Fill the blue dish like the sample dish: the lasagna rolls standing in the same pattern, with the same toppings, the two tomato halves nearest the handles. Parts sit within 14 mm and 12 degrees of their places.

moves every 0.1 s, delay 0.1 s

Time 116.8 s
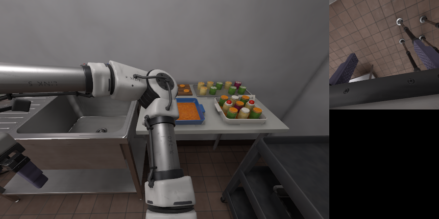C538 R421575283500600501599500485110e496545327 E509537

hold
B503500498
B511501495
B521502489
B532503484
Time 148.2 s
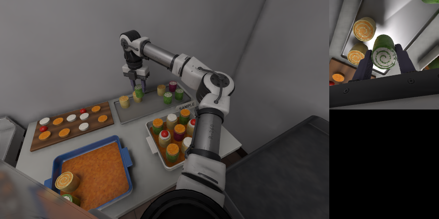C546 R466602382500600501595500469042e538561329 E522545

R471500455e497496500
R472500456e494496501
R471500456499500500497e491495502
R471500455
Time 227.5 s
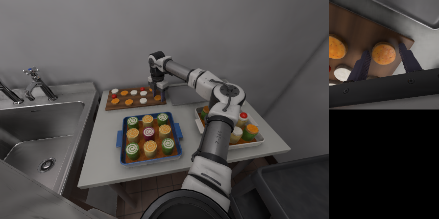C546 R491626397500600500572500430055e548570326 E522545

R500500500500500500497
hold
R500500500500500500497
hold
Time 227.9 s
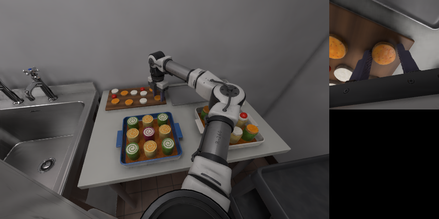C546 R491626397500600500572500430049e548570326 E522545

R500500500500500500497
hold
R500500500500500500497
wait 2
R500489499
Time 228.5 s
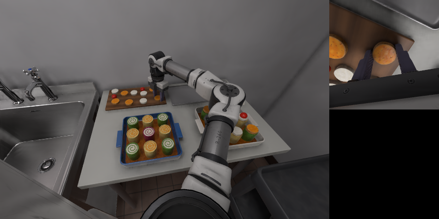C546 R491626397500600500572500430044e548570326 E522545

R500477497
R502466488500501500500
R504462477
R506467465
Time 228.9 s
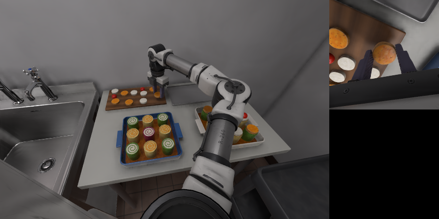C546 R492615393500600500571500430043e549565325 E522545

R507477455500501500500
R508486449
R508491447
R508496446499501500500
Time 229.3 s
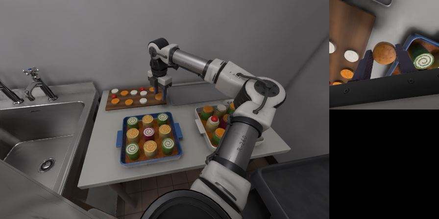C546 R495606374500600501571501429043e561558315 E522545

R508498446
R508499446499501501500
R508500446
R508501446499501500500
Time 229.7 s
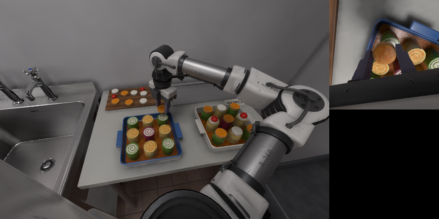C546 R499605351500600501570501428043e573556303 E522545

R507501446499501500500
R507501446
R508502447499501501500
R507505456
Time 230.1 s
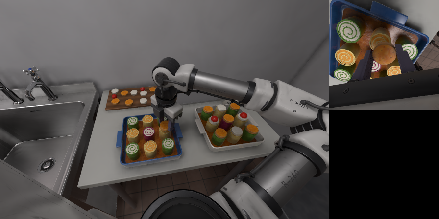C546 R502606328500600501569500428043e582555289 E522545

R505507466
R502505481
hold
hold
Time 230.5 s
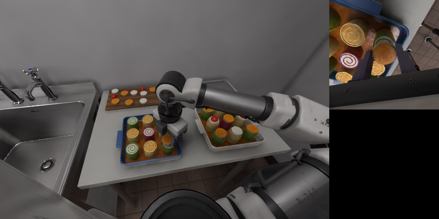C546 R504608316500600500568500427043e588556280 E522545

hold
R500507500
R499513500
R499512500
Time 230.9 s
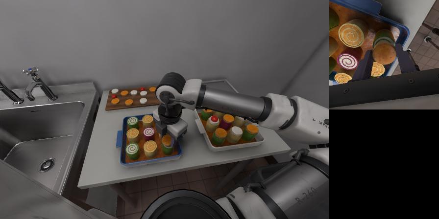C546 R504610316500600499568500427043e588557280 E522545

R500508500
R500504499
hold
hold
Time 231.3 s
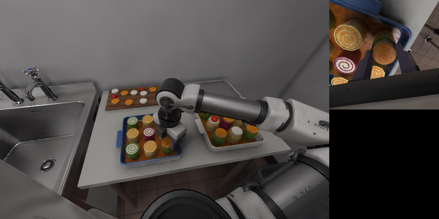C546 R504613316500600500568500427043e588558281 E522545

hold
R500500500500500500517
hold
hold
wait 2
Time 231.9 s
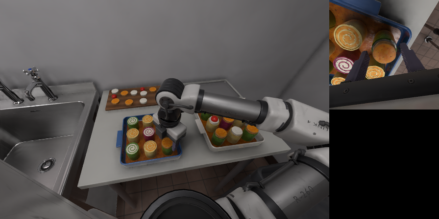C546 R504613316499600500568500427060e588559281 E522545

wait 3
R500488502500501500497
R498477506
R489479521
R479489538
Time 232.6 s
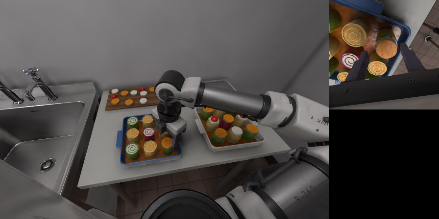C546 R503607318499600500568500426060e587556281 E522545

R475496547500501499500
R474499548
R474499548
R475500548
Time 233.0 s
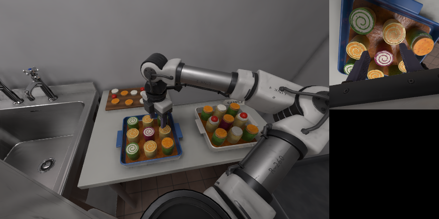C546 R492605337500600499567499426057e576552297 E522545

R475501548
R475501548501501500500
R474501548
R474501549501501500500
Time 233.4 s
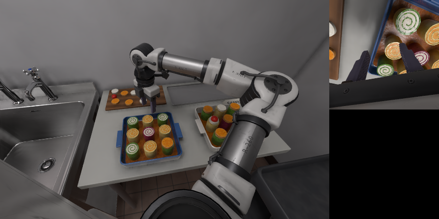C546 R481605358500600499566499425057e562552312 E522545

R475502549
R475502549
R475502548500501500500
R475502548
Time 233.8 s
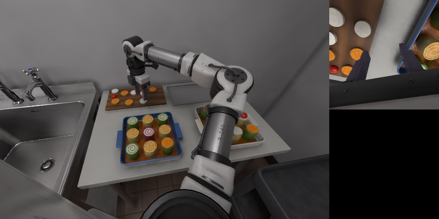C546 R470605378500600499566500425057e545555324 E522545

R475505548501501500500
R475510548
R476516546
R478523542501501500500
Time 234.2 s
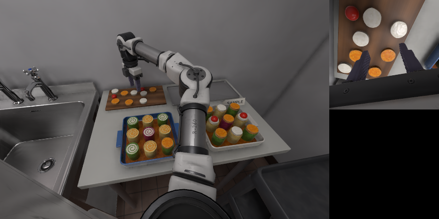C546 R459607399500600499565499424057e523559332 E522545

R485528530
R492529517
R498519508
hold
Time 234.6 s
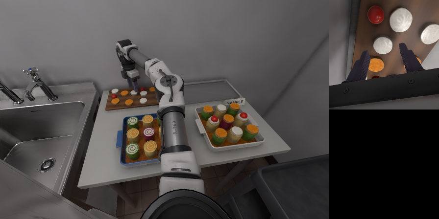C546 R453617409500600499564500423057e505567335 E522545

hold
hold
R500510500500500500497
R501519500
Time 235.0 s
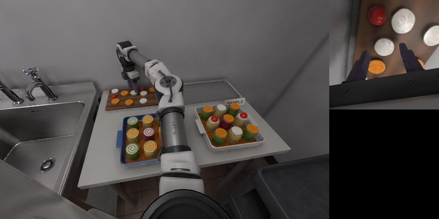C546 R453619410499600500564500423057e504568335 E522545

R502519500
R501512500500500500497
R500506500
R500502500500500500497
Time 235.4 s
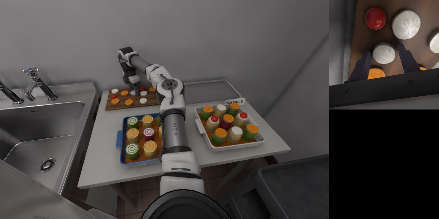C546 R453625410500600500564500423051e506571336 E522545

hold
R500501500500500500497
hold
R500501500500500500497
